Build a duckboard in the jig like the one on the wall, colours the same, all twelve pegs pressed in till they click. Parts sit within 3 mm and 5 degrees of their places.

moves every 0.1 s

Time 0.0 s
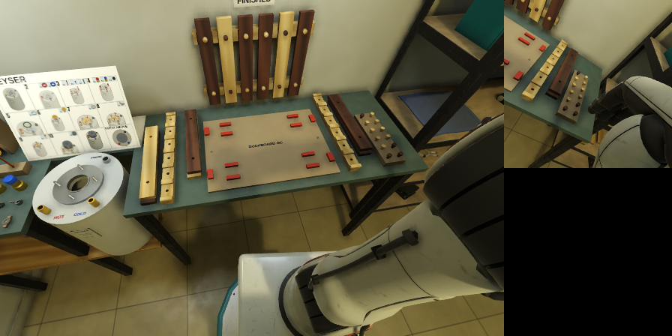C554 R638603327500600501496499600137t521485675i530648677m506649678r482650673l460647646e546527265

R499500500
Ri499500500m500498500
Ri497500500m500473498r500485502l500497502
R500499500i494500500m501437479r501441491l502469509
Ri493500499m502423446r502416458l509424494
Rm503445439r503430424l510414454
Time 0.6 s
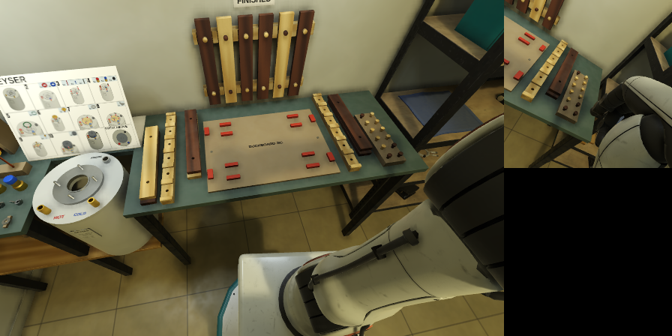C554 R638603327500600500496500600110t521484675i524647677m507584654r483589661l464609655e546527265

Rm502477457r501468434l507445436
Rr501494466l501486451
Rm500498491r501500492l500501478
Ri499501500m500500493r501500497l501501492
R496501507500503500500t500506501i500496500l501501495
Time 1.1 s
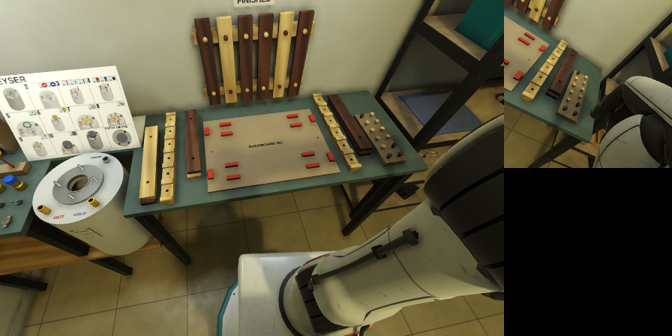C554 R638603327500600501497499600097t521484675i521644678m509562606r486557594l470555586e546527265

R491504517500507500500t500511501i500490500l501501498
R484508529500512500500t500513501i500488500
R479510538500517499500t500513500i500489500
R476511544500519499500t500512500i500488500
R475511546501520499500t500513500i500488500
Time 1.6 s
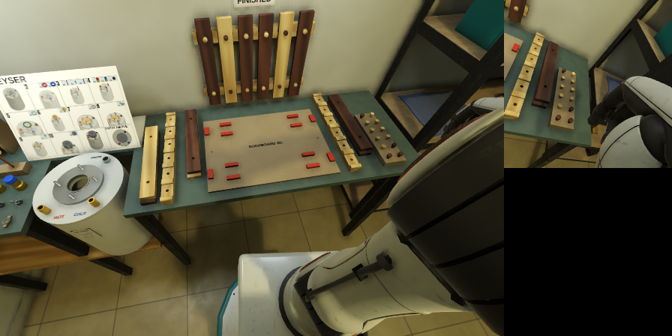C554 R629608345499600499524501597067t522505676i522624678m509562605r486557594l470556585e539527263

R477511544501519499500t500513500i500489500
R479510540501517498500t500512500i500488500
R480509538501516498500t500511500i500488500
R481508536501515499500t500510500i500488500
R482508534502515499500t500510500i500495500
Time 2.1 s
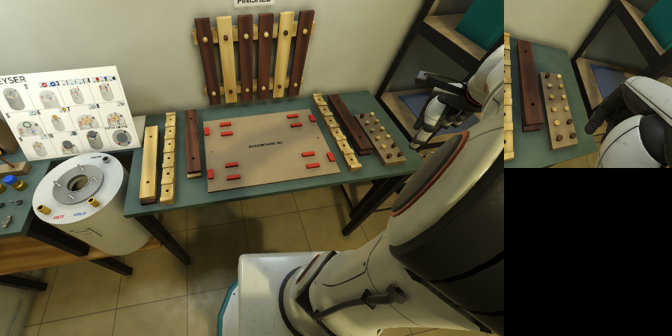C554 R619613364500600498551502586042t522521677i522607678m509562605r486557594l470556585e537527261

R483508534502514499500t500509500i500495500
R482508534501514499500t500501500i500495499l500500499
R483508534501514499500t500499500i500499500l500499500
R482509535501515499500t500503500i500499500l501500500
R481510537501516499500t501513498i501489498m500500498r500501499l501500499
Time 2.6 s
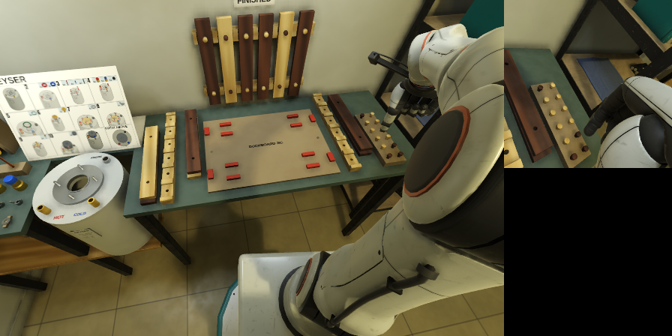C554 R609618384500600499574500567032t521529677i522603678m509562605r486557594l470555585e542527268

R479510540501517500500t500502500i499498500m500500501r500501500l501500500
R478511543501518500500t500505499i500495499m500500501
R478512544500519500500t499496501i499505501r500500501l500500501
R477512545500520500500
R478511543501519499500
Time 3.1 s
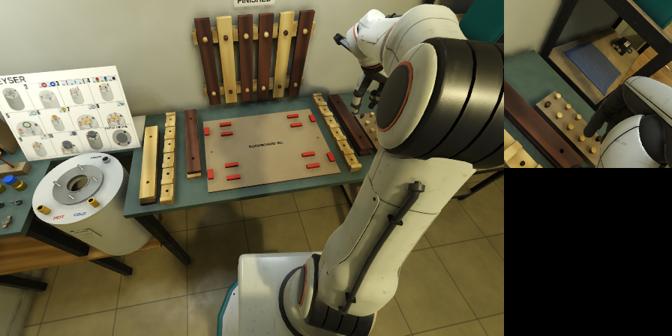C554 R597625408500600499593500536028t521532677i522601678m509562605r486557594l470555585e547532291

R479511541501517499500t500499500
R482509534500514500500
R487507525500511500500
R493503513501506500500
R497501505
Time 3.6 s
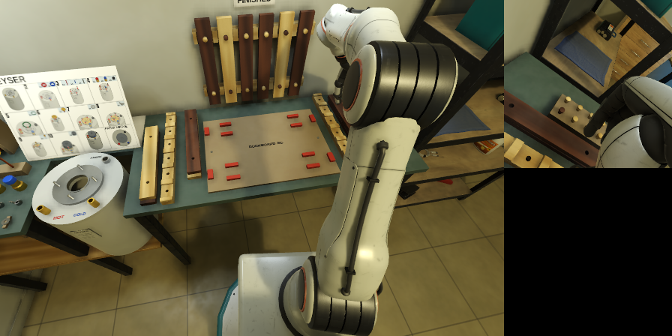C554 R589629422500600500599500516029t521531676i522601678m509562605r486557594l470555585e546541311

hold
hold
hold
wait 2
R500498498
R500498498500501500500
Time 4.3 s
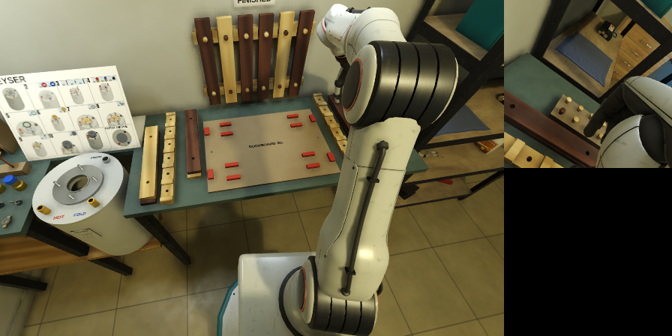C554 R589629422500600500599500517029t521531676i522601678m509562605r486557594l470555585e546541311

hold
hold
hold
R500503499e500504500
R500510499e500512500
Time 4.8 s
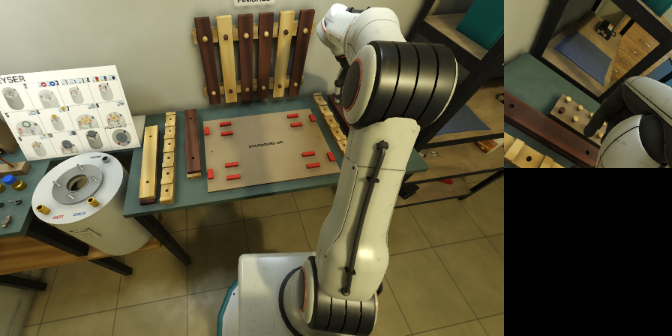C554 R589629422500600500599500516029t521531676i522601678m509562605r486557594l470555585e546541311

R500519499e500519500
R500524499e500522501
R500524499e500522501
R500522499e500522500
R500520499e500521500
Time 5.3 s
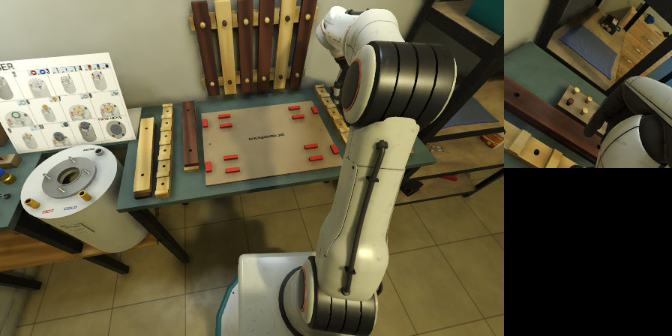C554 R589630422500600500599500516029t521531676i522601678m509562605r486557594l470555585e546542311

R500520499e500521500
R500520499e500520500
R500518499e500520500
R500512499e500519499
Re500511499
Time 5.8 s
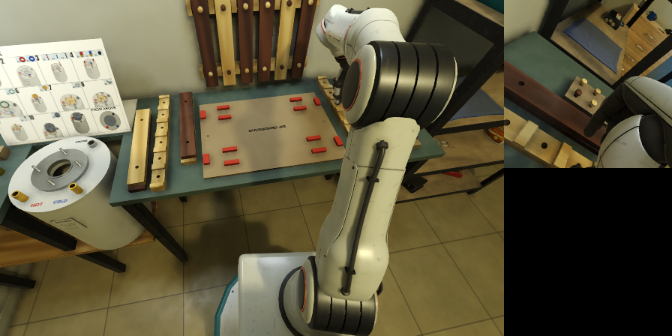C554 R589629422500600500599500516029t521531676i522601678m509562605r486557594l470555585e546541311

hold
hold
hold
hold
R497515504500499500500
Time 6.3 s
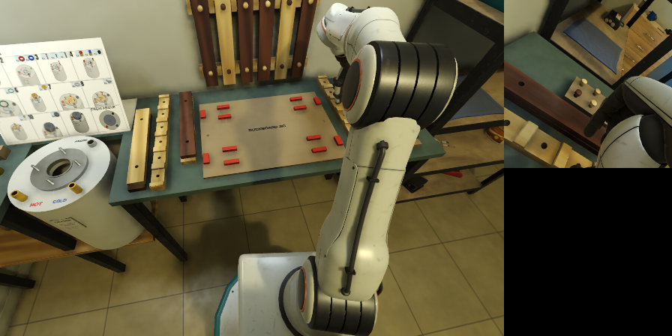C554 R589629422500600500599500516029t521531676i522601678m509562605r486557594l470555585e546541311

R494529509500498501500t500506499i500495499m500500499r500500499l500500499
R495533507t500502500i500499500m500501500r499500500
R498524502t500507499i500494499m500500499r500500499
R499514498t500498501i500502501m500500501r500500501
R498507498i500501500
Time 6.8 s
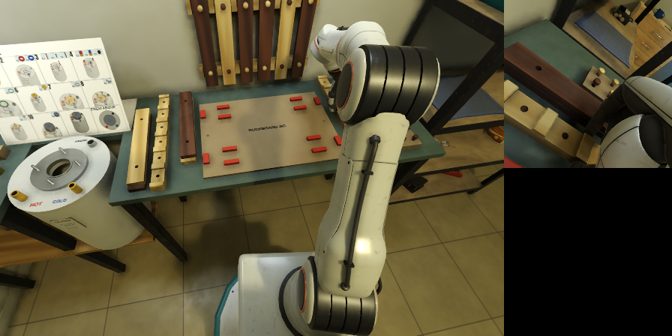C554 R587642424500600500598501518024t522535676i522598678m509562605r486557594l469555584e546545316

R498503498i499503501
R498502499t500499500i499501500
R498500499
hold
Ri500499500
hold
Rt500503500
R500500499t500505500
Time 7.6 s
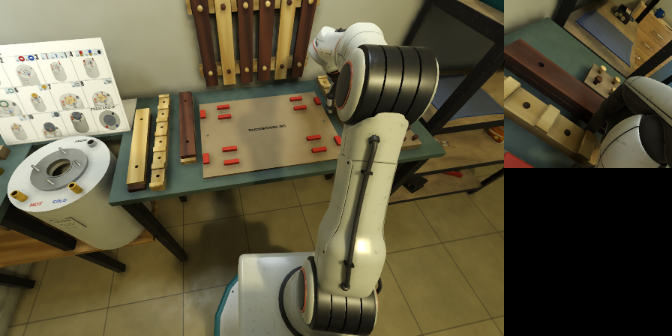C554 R587643424499600500598501518027t521534677i521601678m509562606r486557594l469555584e546545316

hold
Rt500504500
Rt500504500
hold
R500497499t500499500i500498500
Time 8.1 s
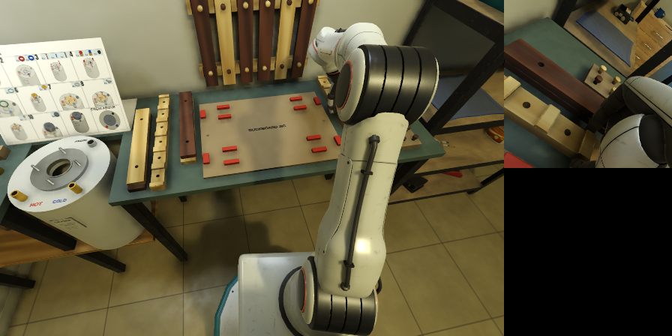C554 R587643424499600500598501518020t522540677i521601678m509562606r486557594l469555584e546545316

R500487499t500504499i501492499m500500498r500500498l501500499
R499474498t501512497i502484497m500500496r500500496l501501497
R492464491500497500500t502520494i503478494m500499495r500500496l501501496
R483462483500494500500t501519494m500500495r500500496l501501496
R471475474500488500500t501512496i501488496m500500495r500500496l501501496
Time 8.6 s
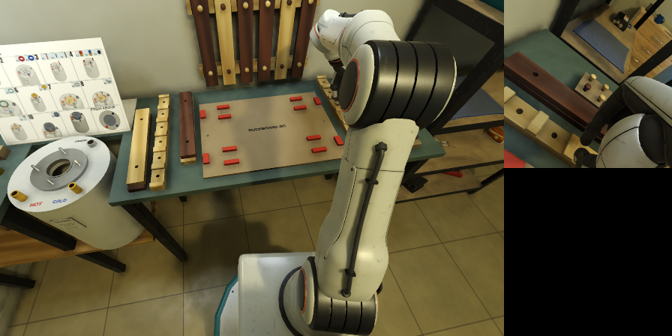C554 R584632422499600500598501520000t523555673i524582674m509561601r486557590l470556581e544539308

R462491470500482500500t498485505i497513505m500501505r500500504l500499504
R459500476500478500500t498485505i497513505
R459500484500476500500t499496502i499502501m500501503r500501502l500499503
R461500490499475501500t499495502i499501501m500500502r500500501l500500502
R463499492499475501500t500496501r500500501
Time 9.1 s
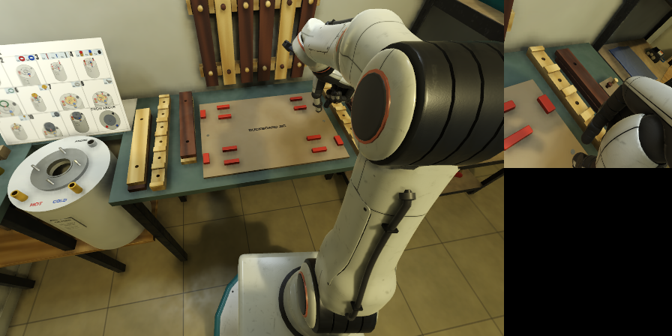C554 R562627410501600500581499559004t522549675i522586677m509562603r486557592l470556583e540531288

R464499494500476501500
R464499496500475501500
R465499497500475501500
R464499497500475502500
R464499496500475502500
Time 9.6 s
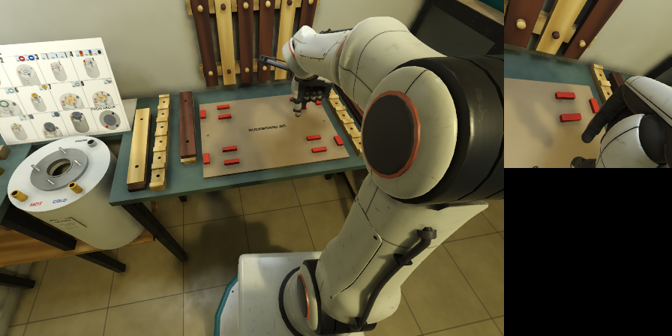C554 R542627408501600500546500589012t521543676i522590678m509561605r486557594l470556585e539528279

R465499497500475501500
R465499497500475501500
R465499497500475502500
R467499497500477502500
R470499498500479502500
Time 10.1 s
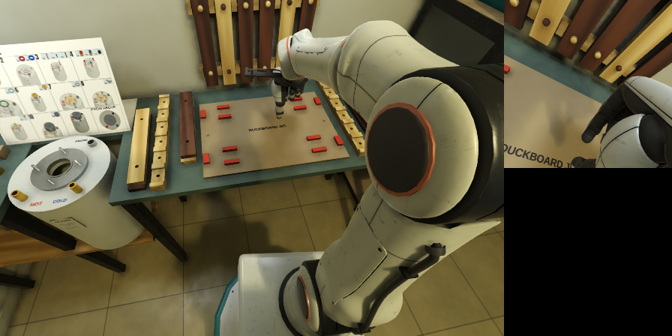C554 R523627406502600500502500600012t521543676i522590678m509561605r486557594l470556585e539528276

R476499498500483502500
R483499499500488502500
R492499500500494502500
hold
hold
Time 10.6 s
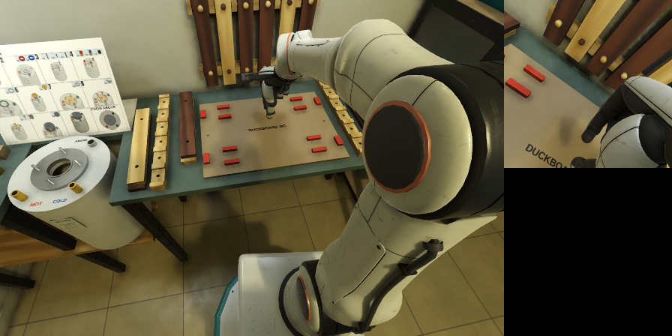C554 R515627405501600500483500598012t521543676i522590678m509561605r486557594l470556585e539528277

hold
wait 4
Ri501500500m499500500
hold
hold
R512500502500507500500t500494500i499505499
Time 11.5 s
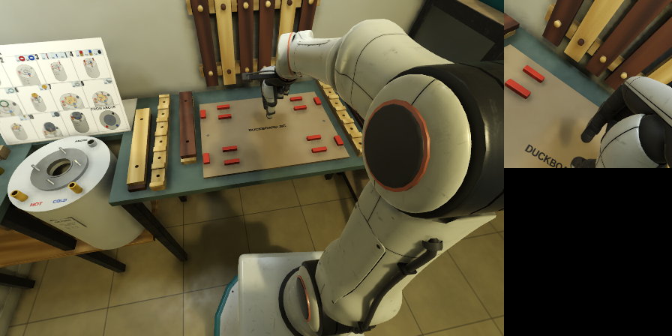C554 R515627405500600500483500599011t521543676i523590678m508561605r486557594l470556585e539528277

R525500506501515500500t500489500i499511499
R537500509500523500500t500489500i499511500
R545500511500528500500
R549500512500530499500
R550500512500531498500
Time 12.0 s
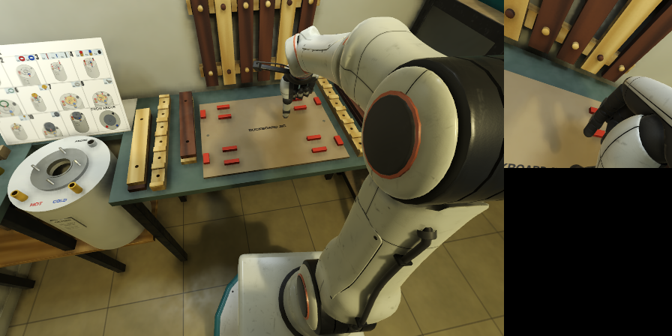C554 R532628410498600500520501598029t521532676i522601678m508561605r486557594l470556585e539529280

R549499513500531498500
R550499513501531498500
R549500512500531498500
R549500512500531498500
R550500513500531498500
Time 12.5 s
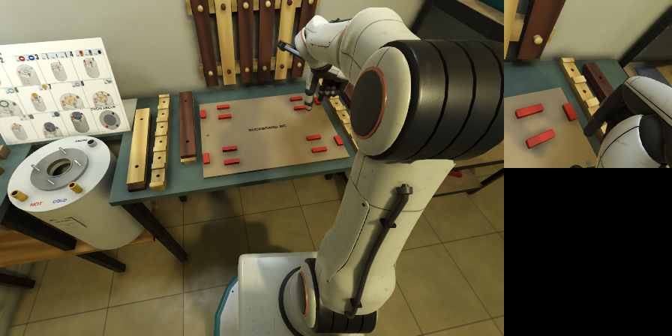C554 R558628417498600500570501571029t521531676i522601678m508561605r486557594l470556585e541532293

R548500512500530498500
R548500511500530498500
R544500510500527498500
R534500508500521499500
R523500505500515499500
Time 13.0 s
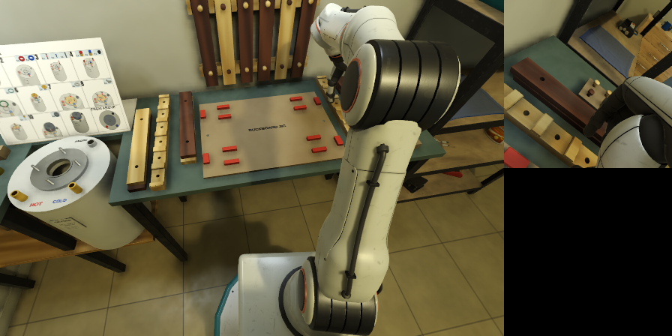C554 R583628423499600501596501526029t521531676i522601678m508561605r486557594l470556585e545541310

R512499502500508499500
hold
hold
hold
hold
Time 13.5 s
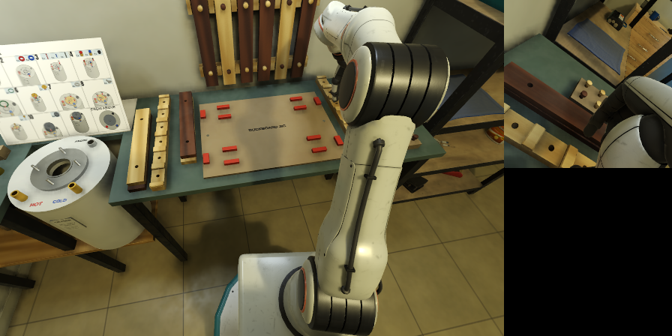C554 R587628425499600501599501516029t521531676i522601678m508561605r486557594l470556585e545543313

hold
R499515499t500502500i499498500
R498530499499499499500t500509499i500492499m500500498r500500498l501500498
R498533499t500503500i500497500m500501500r499500500l501500500
R499524499t500499500i500501500m500501501
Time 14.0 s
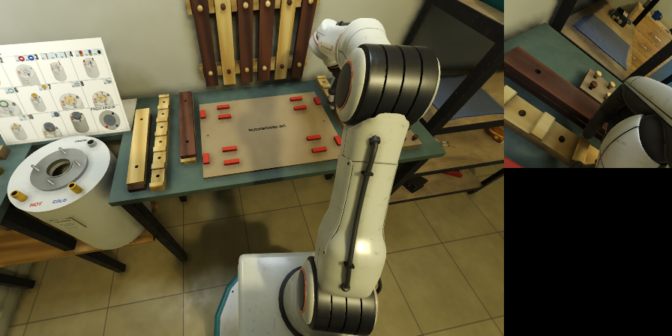C554 R587638424500600499598500517021t521537676i522597678m509561604r486557593l470556584e545544315

R500515499r500500501l500500501
R500508499m500500501
R500503499
hold
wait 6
Rt500505500i499495500
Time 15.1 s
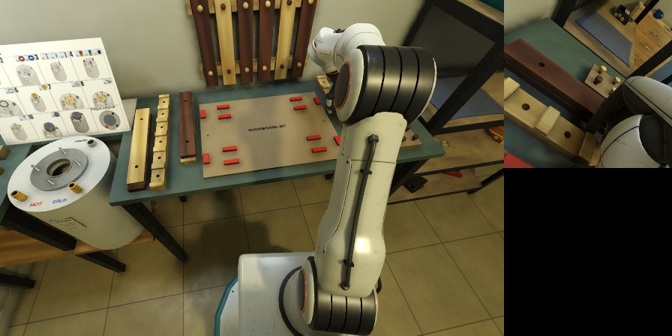C554 R587643424500600500598500517027t521533676i522600678m509562605r486557594l470555585e545545317

Rt500510500i500490500
R500500499t500505499i500495499m500500499r500500499l500500499
Rt501510498i501489497m500500496r500500496l501501497
Rt502518495i503482494m500500495l501501496
R500497499t502520495i503480495m500500495r500500496l501501496
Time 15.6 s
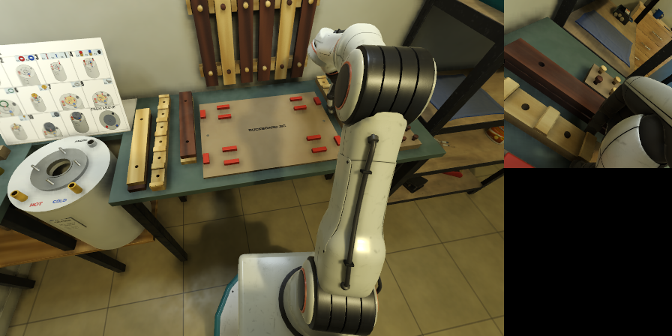C554 R587643424500600499598500517018t522539676i522595677m509562601r486557590l470556581e545545317

R500486499t502521495i503480495m500500495r500500496l501501496
R499473498m500500496r500500496
R492462491501497500500m500500496r500501496l500501497
R486462485500495500500m500500496r500501496l500501497
R490475488
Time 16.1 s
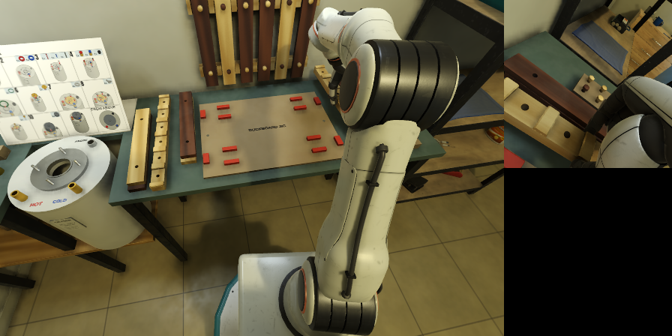C554 R583628421501600500598499522018t522540676i522595678m509562594r486558584l470558576e544540309

R497491495m500500496r499501496l500501497
R500500499
Rm500501497r499501497l500501497
R497499497500498501500m500502498r500502498
R482498486500491501500
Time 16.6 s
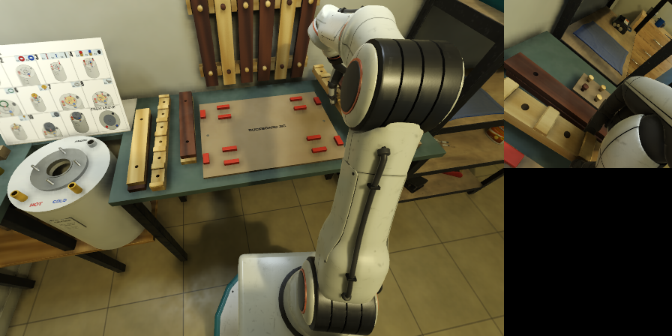C554 R582628420500600500597500523018t522540676i522595678m509563590r486559580l469559573e544539307

R466498475500484500500
R459497475501479500500m500500499r499502499
R459498482500476500500
R461499489500475501500
R462499493500474501500
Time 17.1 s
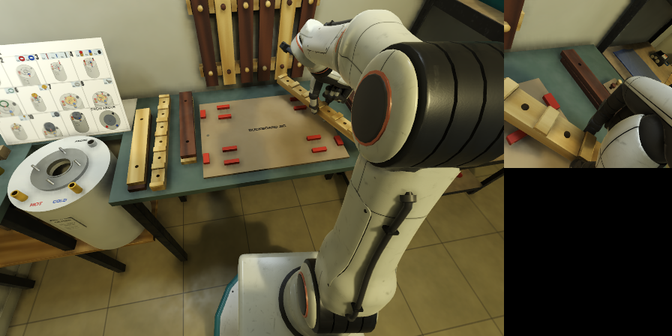C554 R560628410501600500579500562019t522540676i522595678m509564589r485561579l469560572e540531289

R463498494500475501500
R464498495500476501500
R464498496500475501500
R464498497500474501500
R464498497500475502500
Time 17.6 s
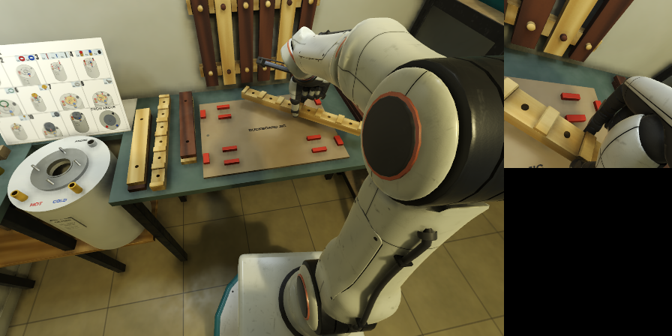C554 R540628408501600500542499591019t522540676i522595678m509564589r485561579l469560572e539528279

R464498496500475502500
R464498496500475502500
R464498497500475502500
R466498497500476501500
R469498497500478501500
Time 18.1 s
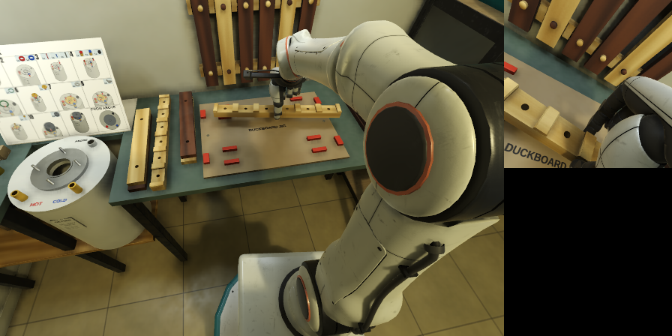C554 R521627406502600500498500600019t522540676i522595678m509564589r485561579l469560572e539528277

R476498498500483502500
R483499499500488502500
R492498499500494502500
hold
R501498500
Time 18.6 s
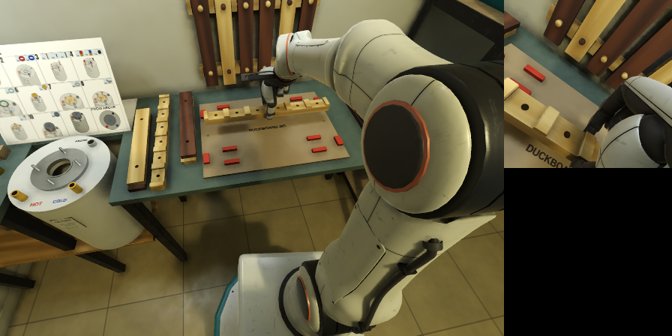C554 R515627405501600500483500599019t522540676i522595678m509564589r485561579l469560572e539528277

hold
hold
hold
R498501511498500499500
R496504524495500498500
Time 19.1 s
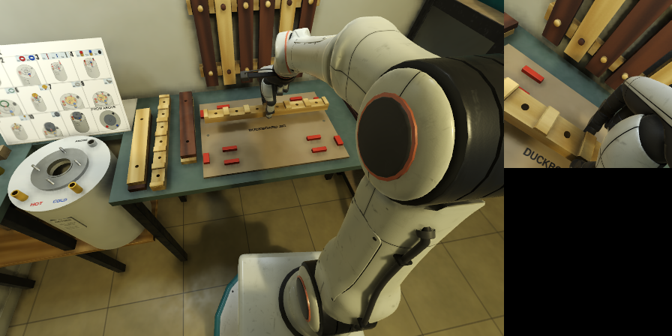C554 R514628409501600498483502599019t522540676i522595678m509564589r485561579l469560572e538529280

R495508537491500497500
R494509545490500496500
R494509542491501496500
R495507533493501497500t503520494i502480494
R498508517
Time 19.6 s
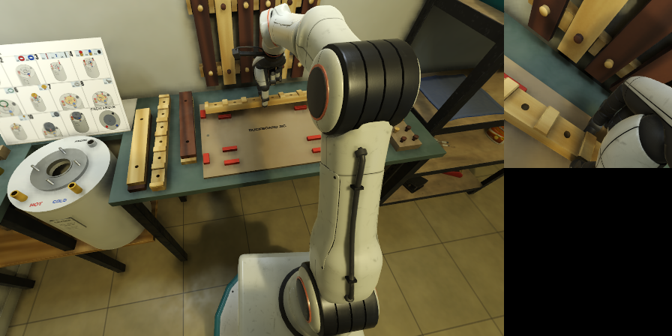C554 R512633426507598481484520597019t522540676i522595678m509564589r485561579l469560572e534540308

R500510505
R499507499
R497503498501500501500
R498501500500500502500
R500503501500500502500
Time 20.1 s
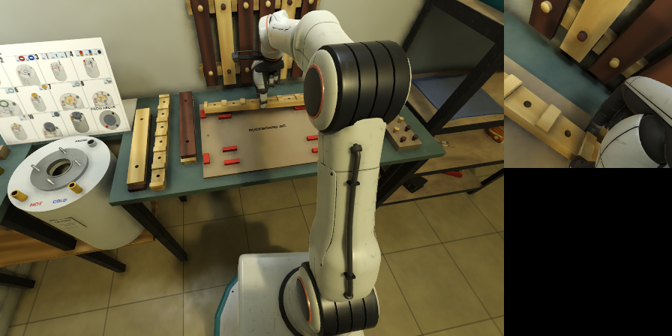C554 R511637428506598481484520597018t523540676i521595678m509564589r485561579l469560572e533541311

R501502503
R501500503501500501500
R501500501505500501500
R502502497509500502500
R502505493513500502500
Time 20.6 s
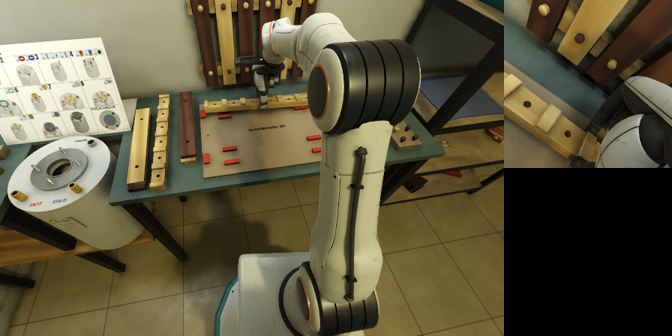C554 R511638430504599487483513598019t523539676i522595677m509564589r485561579l469560572e534540308

R502509490515500503500
R502509492510500502500
R502508495
Rt501518495
hold
R501506497
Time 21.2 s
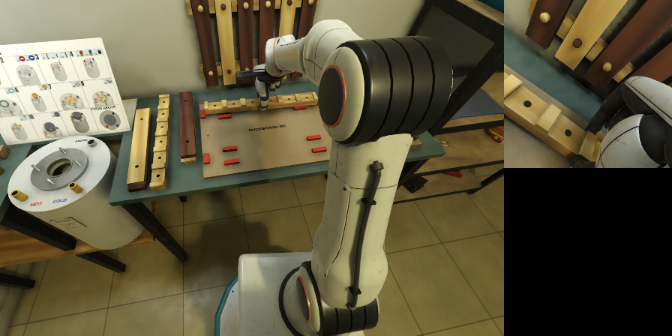C554 R511638429501600503483498599018t523541675i521595677m509564589r485561579l469560572e535536301

R501495497
R502482494
R504472481
R507470465
R509480454
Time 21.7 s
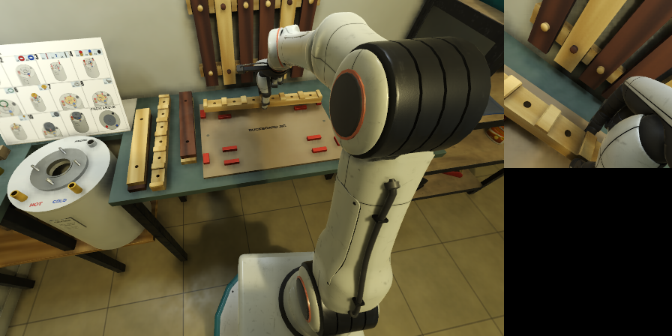C554 R512631423501600502483498599018t522540676i521595677m509564589r485561579l469560572e537532291

R509489453
R507496462
R505497473t500519495
R503498485
R501499495
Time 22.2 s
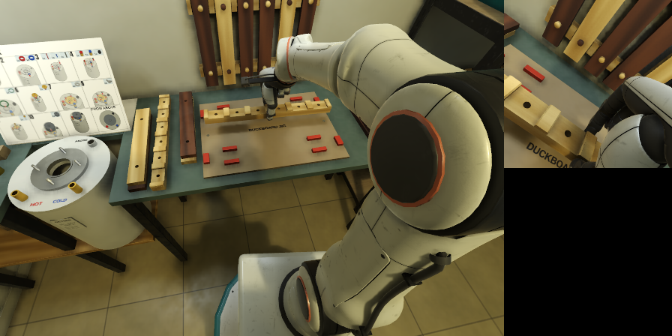C554 R516627404501600503483498599018t522540676i521595677m509564589r485561579l469560572e539528274

hold
hold
R498501512496500499500
R496505526493499498500
R494509539491499498500
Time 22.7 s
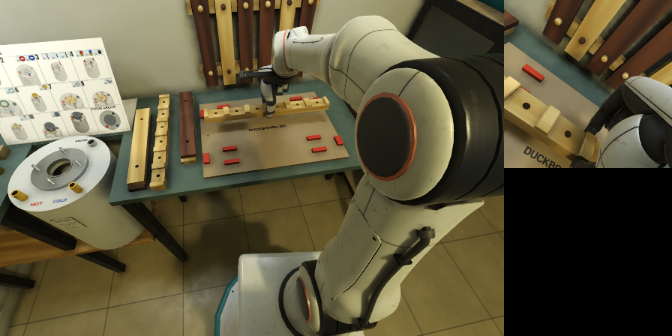C554 R515628409502600496483504598018t521540676i521595677m509564589r485561579l469560572e538529283

R493511545491499498500
R493510544491500497500
R495509537493500497500
R497509523497500499500
R499510508500500500500
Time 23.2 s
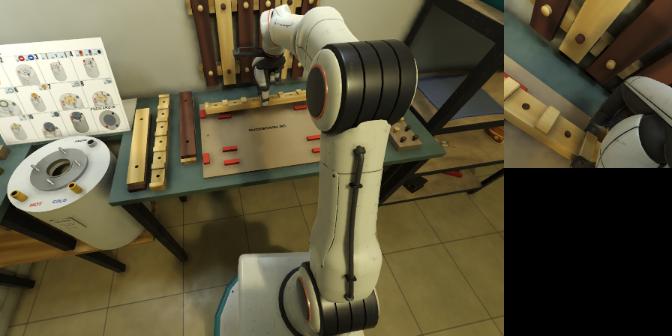C554 R511634428507598480483521596018t521540676i521595677m509564589r485561579l469560572e533541310

R499507499
R497503498501500501500
R498502499501500502500
R500503501500500502500
R501502502500500502500
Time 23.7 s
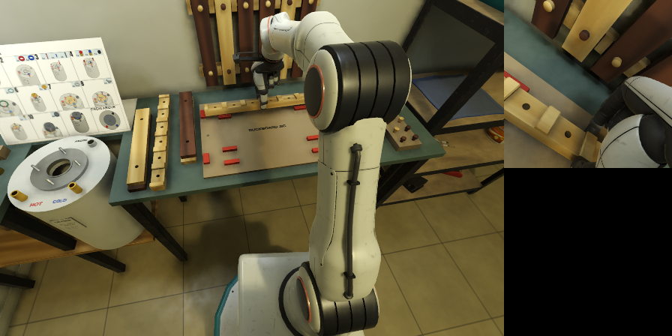C554 R510638428505598480482520596018t521540676i521595677m509564589r485561579l469560572e533541311

R500500504
R501499502504500501500
R501501498508500502500
R502504494513500502500
R502507492516500503500
